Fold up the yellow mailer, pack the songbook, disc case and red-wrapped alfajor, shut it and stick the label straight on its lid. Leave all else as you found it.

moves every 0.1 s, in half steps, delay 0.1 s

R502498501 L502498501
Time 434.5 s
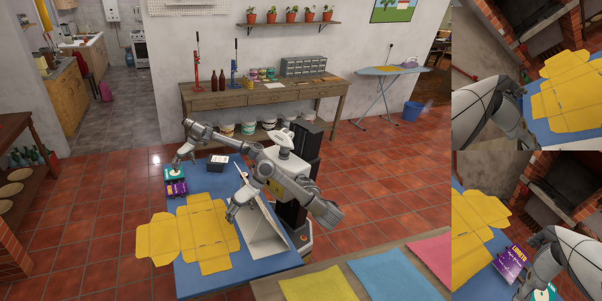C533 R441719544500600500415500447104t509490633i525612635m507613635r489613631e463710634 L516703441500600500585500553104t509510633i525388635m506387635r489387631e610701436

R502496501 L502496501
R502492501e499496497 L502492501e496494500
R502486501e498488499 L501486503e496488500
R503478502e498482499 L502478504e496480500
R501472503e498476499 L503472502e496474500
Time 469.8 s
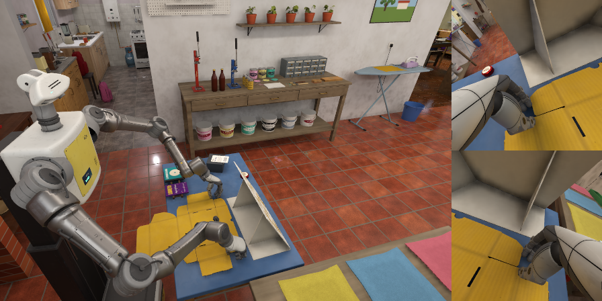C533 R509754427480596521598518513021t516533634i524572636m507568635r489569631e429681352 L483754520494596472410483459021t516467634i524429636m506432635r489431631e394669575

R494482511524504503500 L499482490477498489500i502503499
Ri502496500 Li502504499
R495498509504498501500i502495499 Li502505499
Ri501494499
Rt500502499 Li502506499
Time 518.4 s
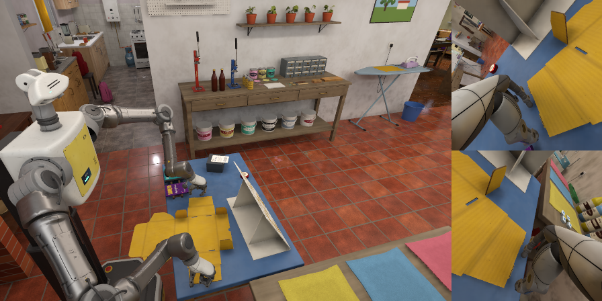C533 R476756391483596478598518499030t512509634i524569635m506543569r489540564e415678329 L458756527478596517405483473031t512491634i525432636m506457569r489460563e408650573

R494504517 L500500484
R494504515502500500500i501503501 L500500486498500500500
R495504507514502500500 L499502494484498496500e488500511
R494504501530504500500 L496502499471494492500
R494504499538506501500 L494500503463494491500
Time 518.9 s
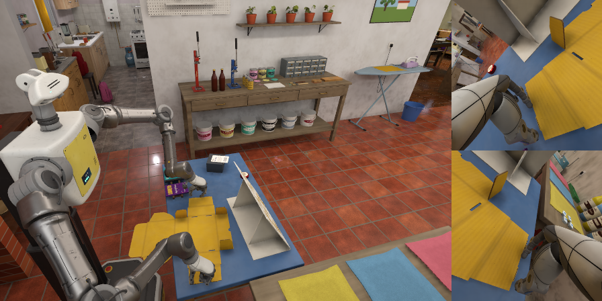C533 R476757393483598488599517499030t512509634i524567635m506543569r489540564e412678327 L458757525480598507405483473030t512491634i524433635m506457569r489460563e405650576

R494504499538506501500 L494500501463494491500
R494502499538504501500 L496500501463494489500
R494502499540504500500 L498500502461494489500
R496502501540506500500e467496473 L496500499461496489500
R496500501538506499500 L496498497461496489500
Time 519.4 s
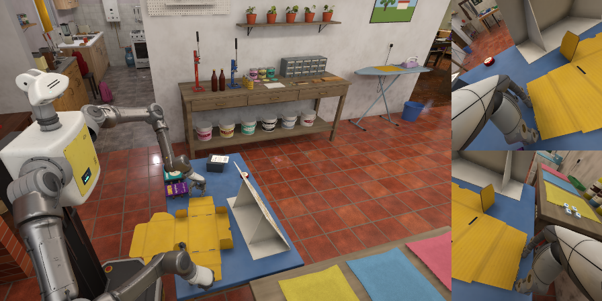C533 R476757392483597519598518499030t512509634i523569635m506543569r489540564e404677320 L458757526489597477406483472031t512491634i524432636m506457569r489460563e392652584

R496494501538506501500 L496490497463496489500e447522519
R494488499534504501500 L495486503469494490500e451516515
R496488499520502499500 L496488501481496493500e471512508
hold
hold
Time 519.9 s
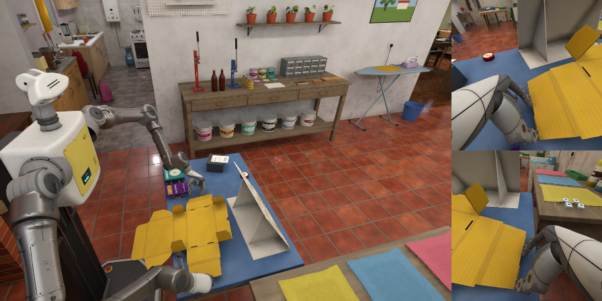C533 R475755393484588544598518500031t512509634i525571636m506543569r489540564e397675314 L458755525497589454405483473031t512491634i525431636m506457569r489460563e379657589

hold
R500504500486498500500 L500504498512504504500
R498508500474496500500 L498506500525506508500
R500508498466494499500 L500504502533506509500
R500498498466492499500 L500502502537506509500
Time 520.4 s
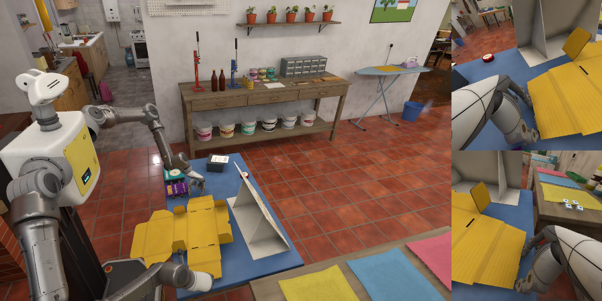C533 R476757392483594530598518499031t512509634i525571636m506543569r489540564e400676317 L458756526492594467405483473031t512491634i525431636m506457569r489460563e386654587

R500470500476494501500 L499496504537508511500
R499448510490496501500 L499492506539508511500
R498450540494488497500 L500494502539508511500e565476465
R495470576494476497500 L500496500537506511500
R496486600492468497500e558512550 L500498500523504507500
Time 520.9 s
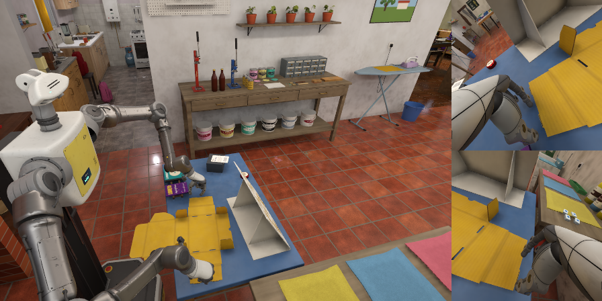C533 R476748399483597516598516508032t512509634i525571636m506543569r489540564e407673320 L458756528483598499405483473031t512491634i525431636m506457569r489460563e400648580

R495494606492466497500e560514559 L498500500510502503500
R493494608493466495500e560516565
R493492608493466495500
R493494608493466495500
R493496606493466495500
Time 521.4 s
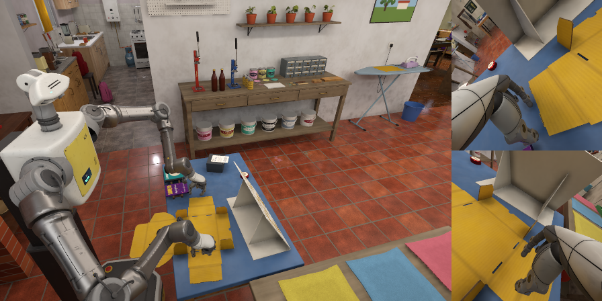C533 R475747427483599503592514536032t512509634i525571636m506543569r489540564e422677337 L458756528481598503405483473031t512491634i525431636m506457569r489460563e402648579

R494502598493468495500
R496510584494472497500
R495528554496482497500 L498498500
R495544522e502518531
R497540504
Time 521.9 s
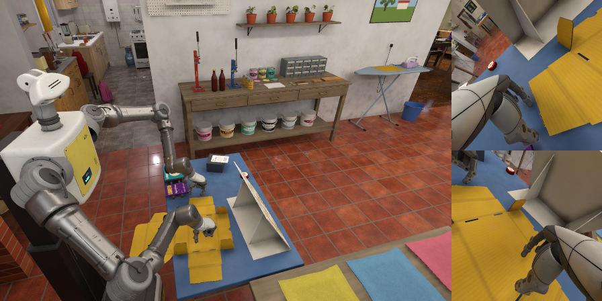C533 R474753445486599495583515554032t512509634i525571636m506543569r489540564e429681352 L458756529481598503405483473031t512491634i525431636m506457569r489460563e402648579

R498526498
R498516498
R498514498
R497514495
hold
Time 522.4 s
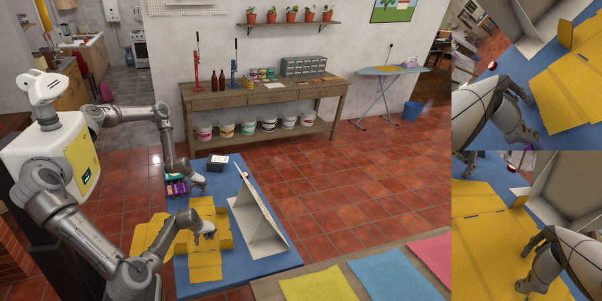C533 R475756446487599496583513554030t512509634i525568635m506543569r489540564e428683353 L457756528481598503405483473031t512491634i525431636m506457569r489460563e402648579

hold
hold
hold
L499498496
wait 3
R495514493 L503500494
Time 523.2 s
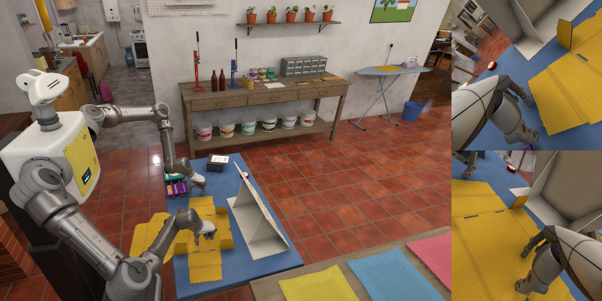C533 R475756446487599497583513554030t512509634i525568635m506543569r489540564e428683353 L457756528481598503405483473031t512491634i525431636m506457569r489460563e402648578

R495516493 L506500489
L504500484
R493516493 L502500486498498500500
L499500492486496496500
L498500500473494492500
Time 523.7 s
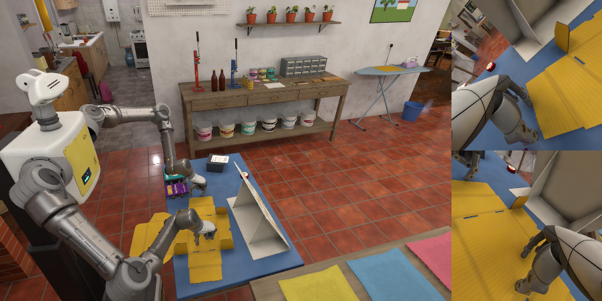C533 R475756446488599497583512554030t512509634i524567635m506543569r489540564e428684353 L458756526482598500405483473031t512491634i525431636m506457569r489460563e402650578

L496500501465494489500e449510533
L496500501463494489500
L498500502463494489500
L498498502463494489500
L497490504463496489500
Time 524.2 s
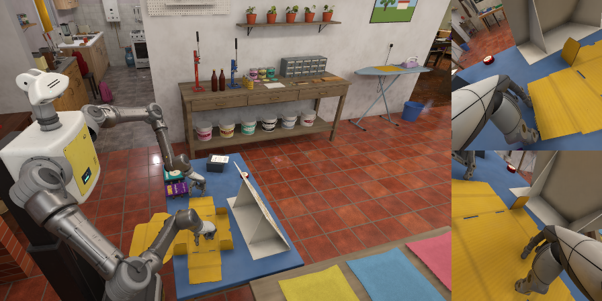C533 R475757446487599496583512554028t512509634i524565634m506543569r489540564e428683353 L458757526492594467406482472031t512491634i524432636m506457569r489460563e387654586

L496484501467496489500
L496484497475496492500
L497486494483496494500
L499490494
hold
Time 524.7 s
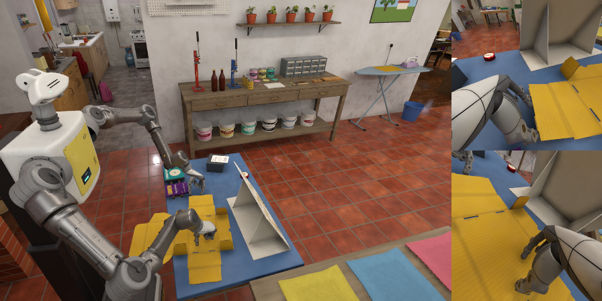C533 R475757446487599496583513554028t512510634i524565634m506543569r489540564e428683353 L458753526499586450405483473031t512491634i525431636m506457569r489460563e377657590

hold
L501500494
hold
L500494488498502500500
L501486482496502499500
L501472478e514482502
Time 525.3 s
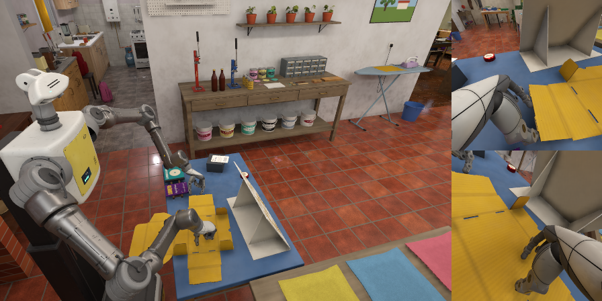C533 R475757446487599496583513554028t512510634i524564634m506543569r489540564e428683353 L458752525499585448405483473031t512491634i524432636m506457569r489460563e376657590

L502462474e520472503
L502458470502502500500
L503458466504502503500
L505456464506502503500
L506452458506502503500
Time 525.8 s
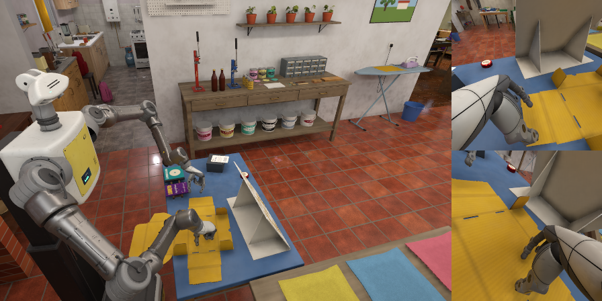C533 R475757446487599496583513554028t512510634i524565634m506543569r489540564e428684353 L459741517498586449405483474031t512491634i525431636m506457569r489460563e381650590

L505454452506500501500
L505458450504500501500
L505462446504502503500e545480482
L508464441506502503500e554480475
L509470439516502504500
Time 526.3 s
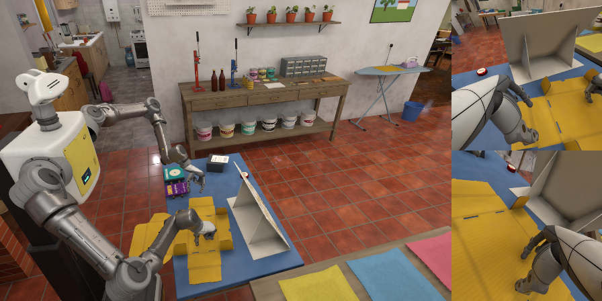C533 R475757446487599496583513554028t512510634i524564634m506543569r489540564e428683353 L461730504497588453405483474031t512491634i525431636m506457569r489460563e392645587

L508478441527504508500
L508486445531506508500
L507492447529506508500
L507498452527506508500e576484436
L506500458523504507500e565486440
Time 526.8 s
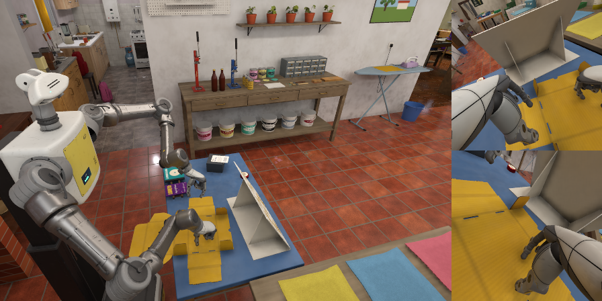C533 R475757446487599496583513554028t512510634i524564634m506543569r489540564e428683353 L463728491489596476405483474031t512491634i525431636m506457569r489460563e412641573

L504498474514502504500e537492463
Le514496486
hold
L498500502
hold
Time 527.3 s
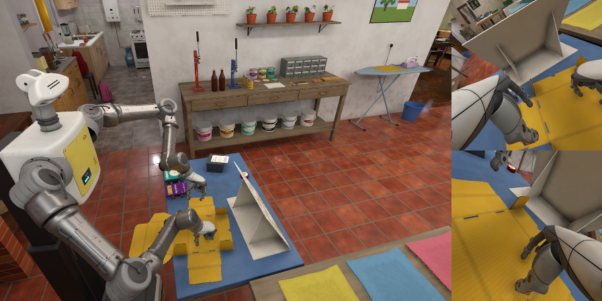C533 R475757446487599496583513554028t512510634i524565634m506543569r489540564e428684353 L463728488487597482405483473031t512491634i525431636m506457569r489460563e416639568

hold
L500500500
L500502500
hold
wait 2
L494518540506502501500
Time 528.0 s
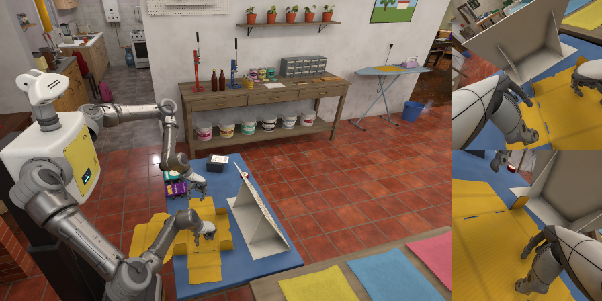C533 R475757446487599496583513554028t512510634i524565634m506543569r489540564e428684353 L463728488487597482405483473031t512491634i525431636m506457569r489460563e416640568

L489536579510502501500
L484546597512502504500e462498539
L486544597512502504500e465496533
L486544597512502504500e465498532
L487546593512502504500e466502530
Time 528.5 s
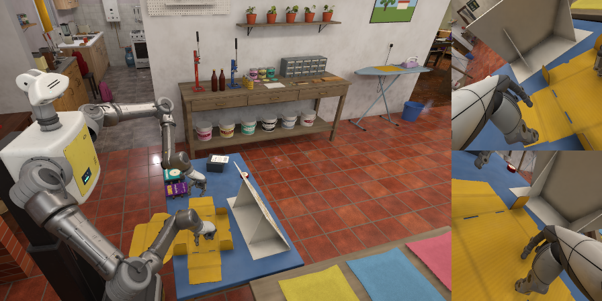C533 R475757446487599496583513554028t512510634i524565634m506543569r489540564e428683353 L460738510484598491405483474031t512491634i525431636m506457569r489460563e407640577

L488550585512502502500e471510522
L490554573510502501500e478518513
L494558546506500501500e490530501
L496556516
L499538494
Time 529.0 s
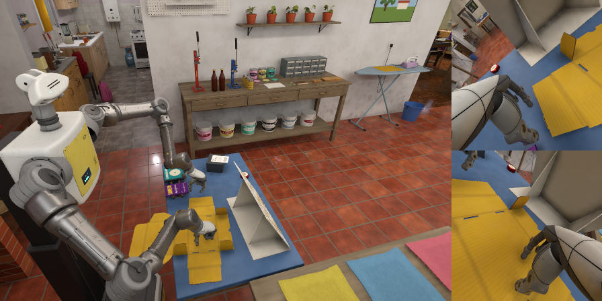C533 R475757446487599496583513554028t512510634i524565634m506543569r489540564e428684353 L458753528482598498405483474031t512491634i525431636m506457569r489460563e402645580

L500518484498500500500
L502508484490498497500
L500504488479496493500
L497504495469494492500
L496504499465494491500
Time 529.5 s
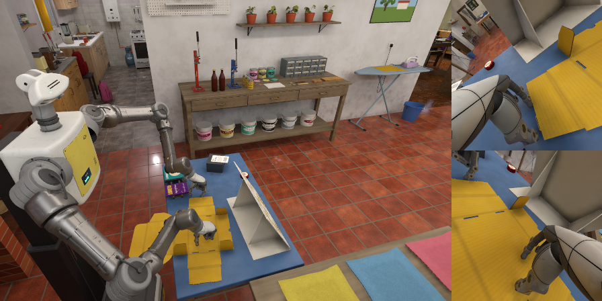C533 R475757446487599496583513554028t512510634i524564634m506543569r489540564e428684353 L458757525486598488405483473031t512491634i525432636m506457569r489460563e397650582

L496504499465494491500
L496502497467494489500
L497494495471496492500e457518516
L497482494475496492500
L499474490481498493500
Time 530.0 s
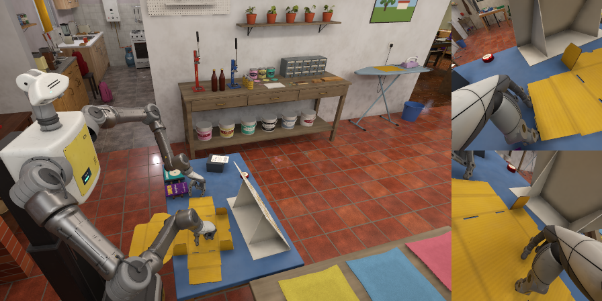C533 R475757446487599496583513554028t512510634i524564634m506543569r489540564e428683353 L458756526494592461405483473031t512491634i524432636m506457569r489460563e383655588

L500472486484498496500
L501468480
L501468476494500499500
L502470474
L504474474
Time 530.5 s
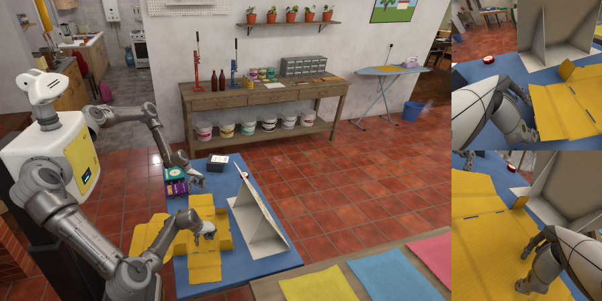C533 R475757446487599496583513554028t512510634i524564634m506543569r489540564e428683353 L458749523498588452405483473031t512491634i524432636m506457569r489460563e381653590

L503482480500502500500
L499494492
L497512508
L495526522
L494532527504502501500
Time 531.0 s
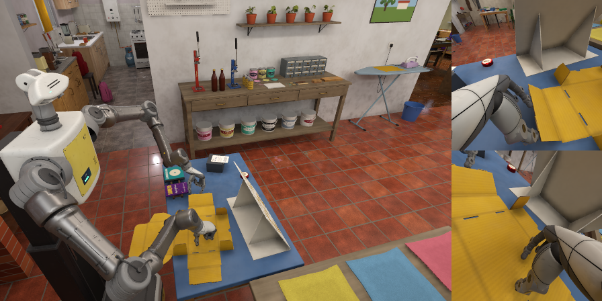C533 R475757446487599496583513554028t512510634i524564634m506543569r489540564e428684353 L459747521497588452405483473031t512491634i525432636m506457569r489460563e381652590

L496532528508502501500
L497534520e509510493
L499532510506500501500e512514489
L500520502e509512491
Le503506496
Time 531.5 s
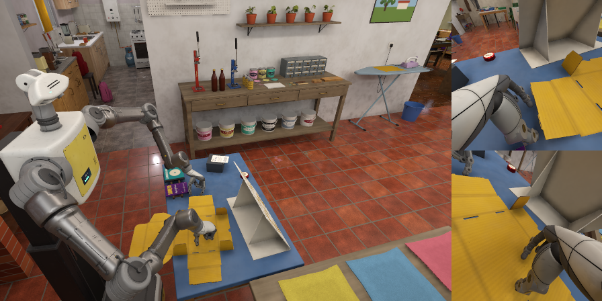C533 R475757446487599496583513554028t512510634i524564634m506543569r489540564e428683353 L458757528496590456405483474031t512491634i525431636m506457569r489460563e381656589

hold
hold
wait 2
L500496498
hold
hold
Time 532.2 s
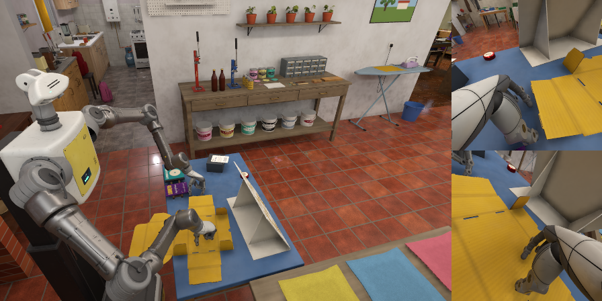C533 R475757446487599496583513554028t512510634i524564634m506543569r489540564e428683353 L458757528496590457405483473031t512491634i525431636m506457569r489460563e381656589

hold
L499498490494500499500
L499498482490498499500
L499496480490498497500
L500490484492498497500
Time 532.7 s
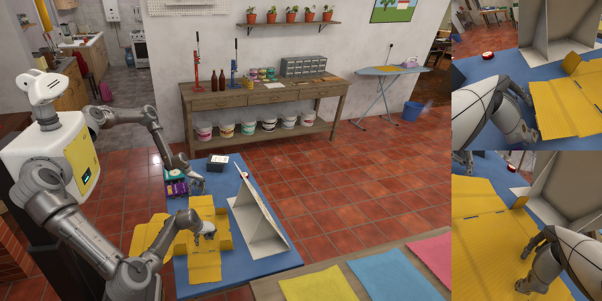C533 R475757446487599496583513554028t512510634i524564634m506543569r489540564e428683353 L458757525498588452405483473031t512491634i525431636m506457569r489460563e379658589

L502480486492498499500
L500470486492500499500t500499500
L501456478
L502446468502500500500t500498500
L504442456506500501500
